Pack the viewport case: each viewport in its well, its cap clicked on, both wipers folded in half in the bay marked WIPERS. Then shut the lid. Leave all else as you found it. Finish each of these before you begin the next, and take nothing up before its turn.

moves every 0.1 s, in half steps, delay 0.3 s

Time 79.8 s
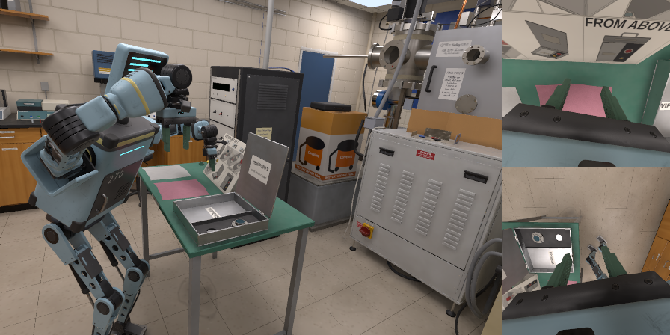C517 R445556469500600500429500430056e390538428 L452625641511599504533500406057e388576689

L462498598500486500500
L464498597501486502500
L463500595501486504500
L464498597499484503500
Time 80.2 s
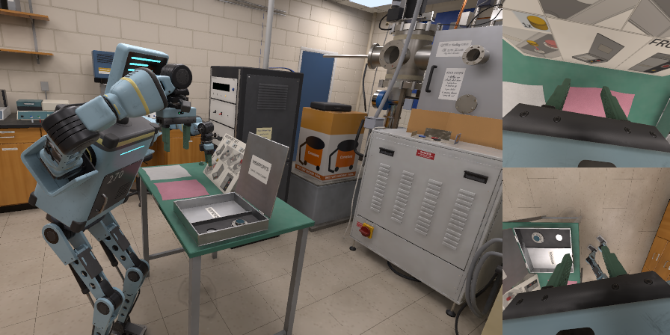C517 R445556469500600500429500430056e390537428 L443624663510599504543499410057e367573691

L464498597499484503500e449496492
L464500597501482502500e459500493
L466502598501480502500e468498494
L469502600499480503500e482496496
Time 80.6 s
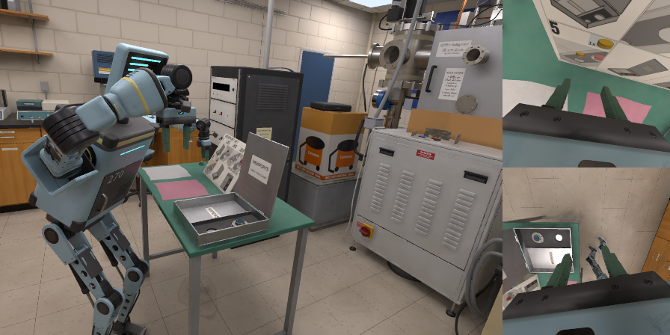C517 R445556469500600500429500430056e390538428 L434624684507600504554500416057e355570690

L473504598499480503500e493498498
L473504600499476503500e500502500
L475506600497474503500
L480508600497472503500
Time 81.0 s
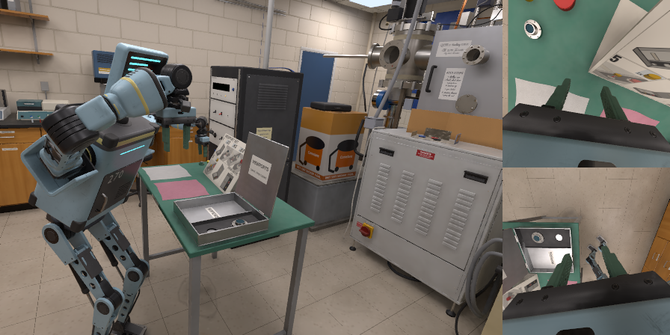C517 R445556469500600500429500430056e390537428 L427624706505600504566500425057e350570689

L484508599498472505500
L486508594498472505500
L489508578497476503500e542510505
L491506558499482503500e538514506
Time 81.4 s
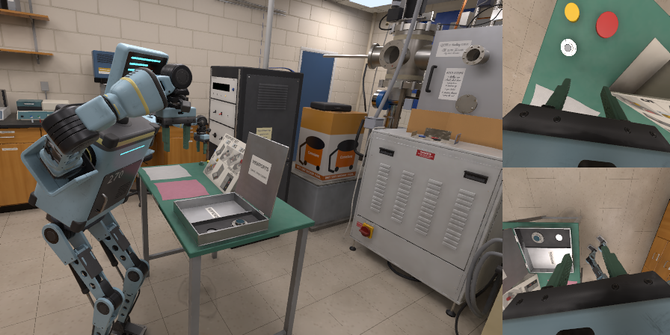C517 R445556469500600500429500430056e390537428 L422626729502600502580500440057e355570690

L496502531501490502500
hold
hold
hold
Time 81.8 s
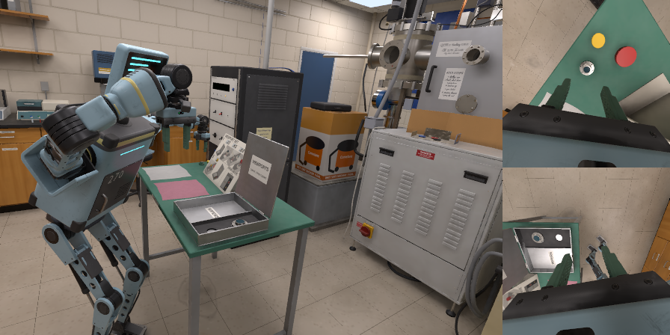C517 R445556469500600500429500430056e390537428 L420627742500600500588500452057e363572691

hold
L503520501500500500489
L505542502
L505558502499500498500
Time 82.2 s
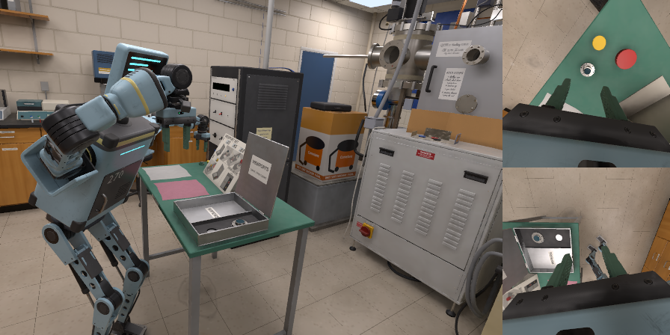C517 R445556469500600500429500430056e390538428 L420627742500600500588500452057e363572691

L505568502
L503566501
L503556501
L501544502e509516501
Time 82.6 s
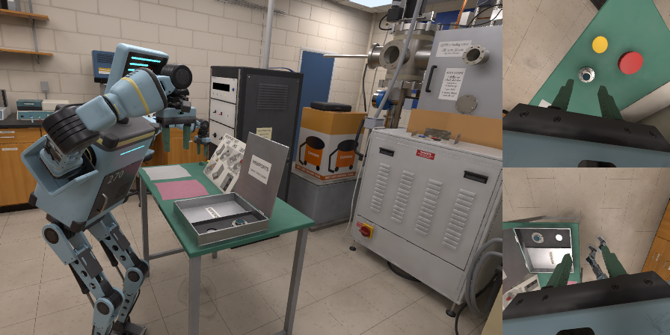C517 R445556469500600500429500430056e390538428 L421639742500600500588500452046e365574691

L500532500
L500516500
hold
hold
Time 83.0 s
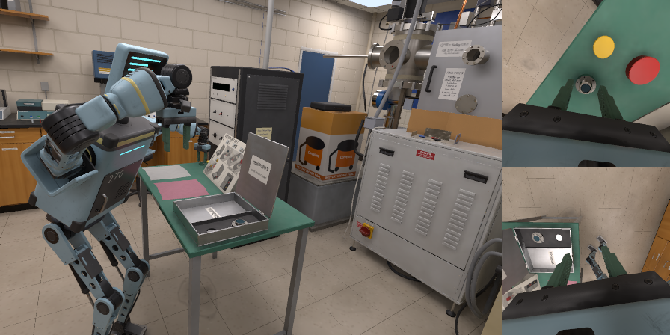C517 R445556469500600500429500430056e390537428 L421649743501600500588499452046e367577691

L500500500500500500460
L500500500500500500460
L500500500500500500462
hold
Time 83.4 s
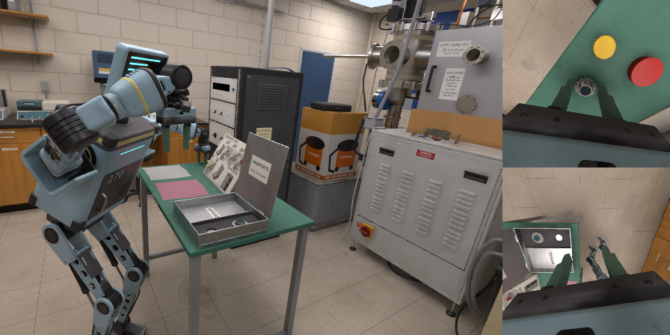C517 R445556469500600500429500430056e390537428 L421650742501600500588499452038e367577691

L500496500
L500474500
L499448498
L500426494
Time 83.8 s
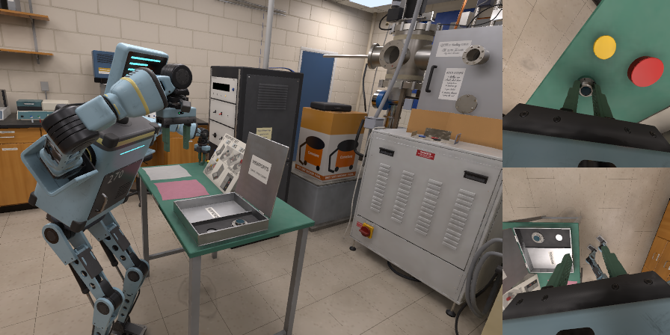C517 R445556469500600500429500430056e390537428 L421650743501600500588499452024e367577691

L502414487500498500500
L505424460500494500500
L507446430500490500500e458488495
L511470409500488500500e458492494
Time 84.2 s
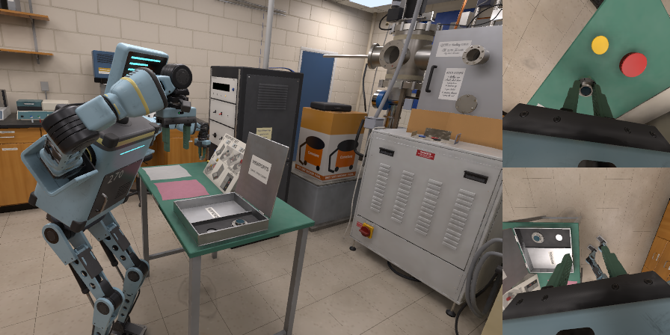C517 R445556469500600500429500430056e390537428 L421635741501600500588499453024e363573691

L512490401500488500500e464492493
L513500396498486501500e473492495
L514504394497486499500e477496495
L514506394497488499500e489498498
